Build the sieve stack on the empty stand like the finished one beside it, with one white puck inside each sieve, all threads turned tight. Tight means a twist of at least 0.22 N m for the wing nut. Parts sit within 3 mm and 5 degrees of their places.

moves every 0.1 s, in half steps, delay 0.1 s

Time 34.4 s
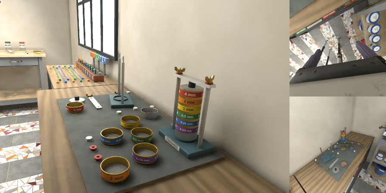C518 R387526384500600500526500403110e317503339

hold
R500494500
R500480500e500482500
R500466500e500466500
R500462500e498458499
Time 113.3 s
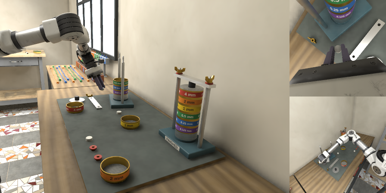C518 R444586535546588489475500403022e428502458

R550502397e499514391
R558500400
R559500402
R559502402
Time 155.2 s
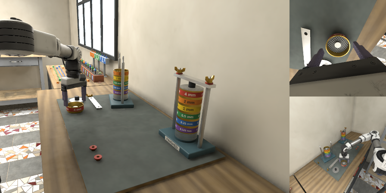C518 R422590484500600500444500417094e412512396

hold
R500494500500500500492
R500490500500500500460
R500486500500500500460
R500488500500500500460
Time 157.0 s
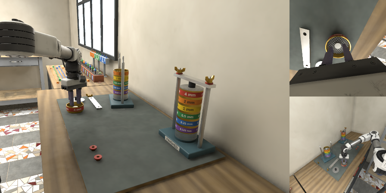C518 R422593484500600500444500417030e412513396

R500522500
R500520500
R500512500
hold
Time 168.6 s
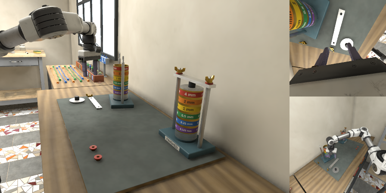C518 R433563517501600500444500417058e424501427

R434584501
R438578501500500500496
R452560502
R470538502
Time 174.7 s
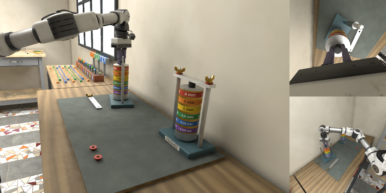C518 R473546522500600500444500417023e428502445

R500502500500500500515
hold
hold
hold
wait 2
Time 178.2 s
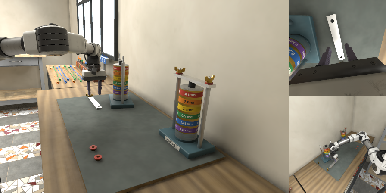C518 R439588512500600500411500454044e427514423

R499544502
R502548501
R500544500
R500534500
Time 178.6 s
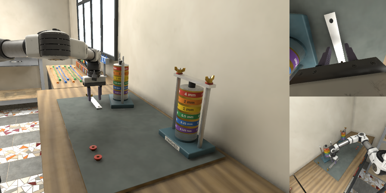C518 R439597512500600500411500454044e428518424

R500518500
hold
hold
R500500500500500500460
R500500500500500500460
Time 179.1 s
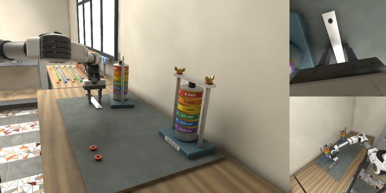C518 R439600512500600500411500454044e428520425

R500500500500500500460
R500500500500500500462
hold
hold
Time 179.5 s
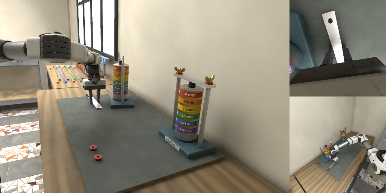C518 R439600512500600500411500454027e428520425

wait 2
R500484500500502500500
R500462500500504500500
R500428500500506500500
R500402500500508500500
R502386501500510500500
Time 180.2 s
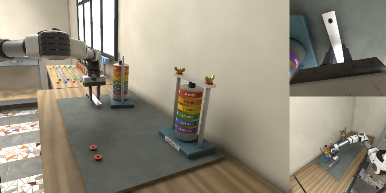C518 R439593512500600500410500456027e427516424

R506384502500512500500
R519386507500512500500
R533390510500512500500
R550396516500510500500
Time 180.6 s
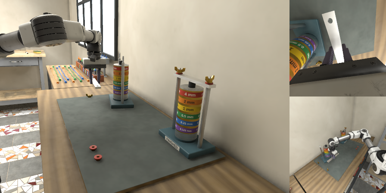C518 R440569513500600500407500463027e425505424

R561404520500510500500
R568408523500510500500
R570408523500510500500
R569410521498510499500
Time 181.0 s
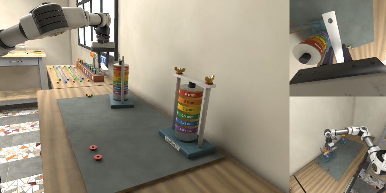C518 R450551516500600500405500470027e424497430

R565416521499510497500
R551436517501508498500
R535458510501506498500
R518480504
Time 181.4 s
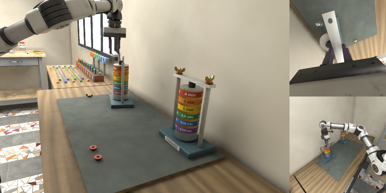C518 R464533520500600500403500476027e424492442

hold
hold
hold
hold
hold
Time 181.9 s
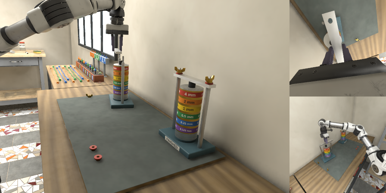C518 R467530521500600500402500478027e424491444

hold
R510502502
R522504504
R528506506
R525506507
R516508504
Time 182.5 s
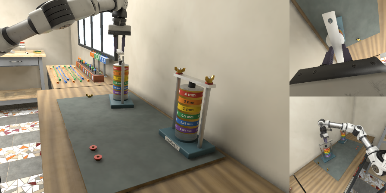C518 R470531521500600500402500478027e424492446

R508512503
R502514501
R500512500
R500508500
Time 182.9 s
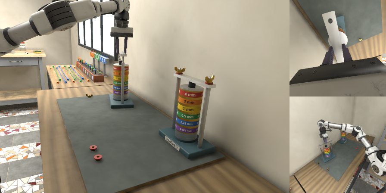C518 R473533522500600500402500478027e425494448

hold
hold
hold
R500508500
R500520500
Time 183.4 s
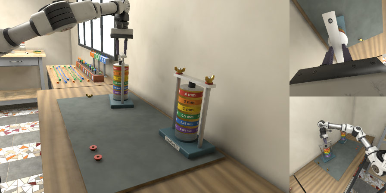C518 R473534522500600500402500478027e425494447

R500528500
R500526500
R498520499
R498514499
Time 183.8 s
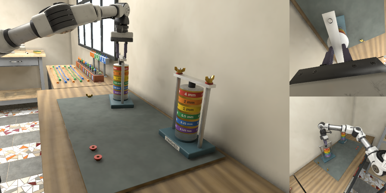C518 R473539522500600500402500478027e426496446

R500508500
hold
hold
R500502500500500500515
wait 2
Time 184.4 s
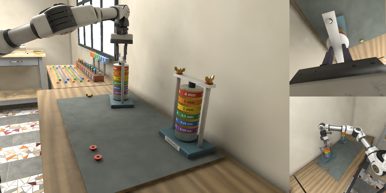C518 R473541522500600500402500478027e426497446

hold
hold
hold
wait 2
R501484498
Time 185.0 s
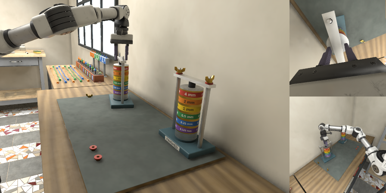C518 R473541522500600500402500478042e426497446

R503470492
R506460470
R512466445
R519488424
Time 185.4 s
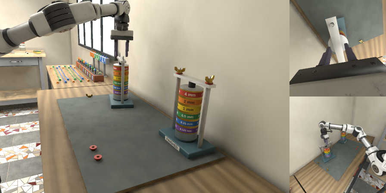C518 R474535518500600500402500478042e425495445

R521516414500500500497
R523536406
R525542403
R524544398
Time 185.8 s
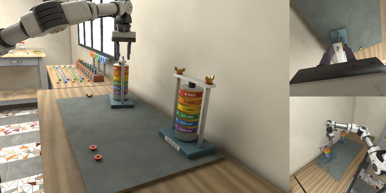C518 R478539500501600500402501478039e424496431

R522546397
R518546398
R512546398
R505544398
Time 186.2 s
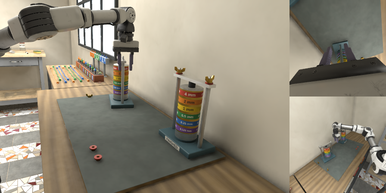C518 R482548479500600500402500478039e420501416

R502544396
R495544396
R489544396
R484544396
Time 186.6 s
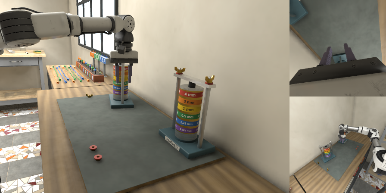C518 R481557458500600500402501478039e413505401

R484544398
R484544398
R484544398
R484544396
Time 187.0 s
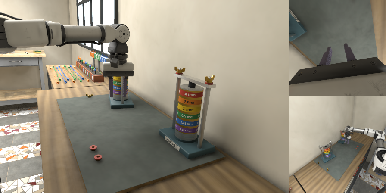C518 R477566437500600500402500478039e404510388

R486544397
R484544398
R484544398
R484544396
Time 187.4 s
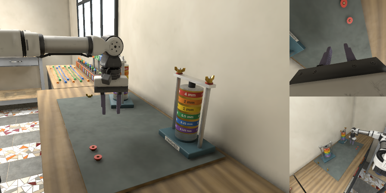C518 R474575416500600500402500478039e393515378

R484544396
R485542401
R485540407
R488530428
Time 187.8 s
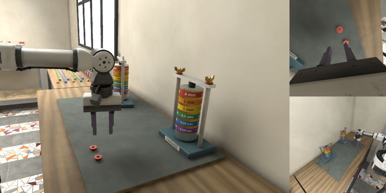C518 R471583397500600500402500478039e384520372

R492520452
R497510480
hold
hold
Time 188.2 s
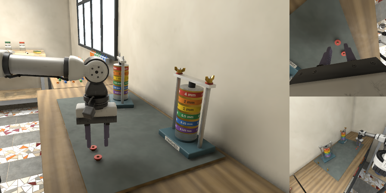C518 R469588387500600500402500478039e380523369

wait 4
R501512498
R501526498
R501538498
R500542500
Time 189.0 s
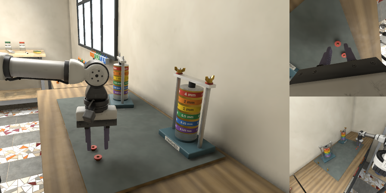C518 R469591386500600500402500478039e380524369

R498540499
R500532500
R500518500
hold
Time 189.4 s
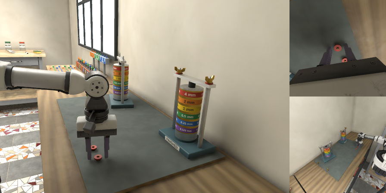C518 R469599386500600500402500478039e381528369

hold
R500500500500502500461
hold
R500500500500500500500
hold
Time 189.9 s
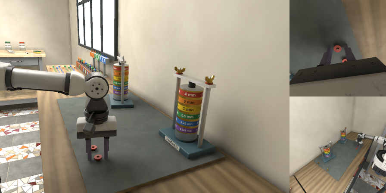C518 R469599386500600500402500479031e381528369

hold
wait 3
R501482503
R502462507
R501438528
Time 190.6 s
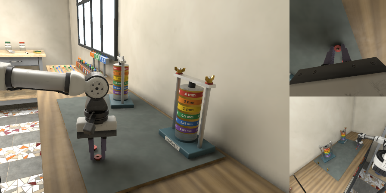C518 R469598386500600500402500478022e381528369

R502422552
R504422578
R506432594
R505442602
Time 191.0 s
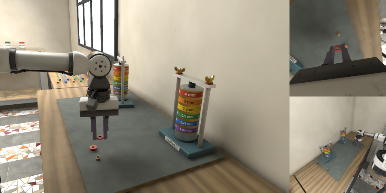C518 R469586393501600500402501478022e383520371

R507446605
R505446604
R505446604
R507446605
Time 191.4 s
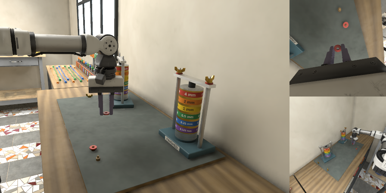C518 R471572417500600500402500478022e390513376

R507446605
R507446605
R505446602
R505446604
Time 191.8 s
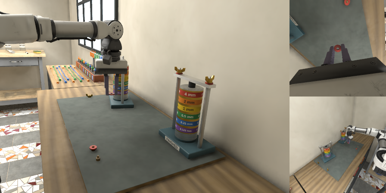C518 R473561438500600500402500478022e400507385

R507444605
R507446605
R505446604
R505446604
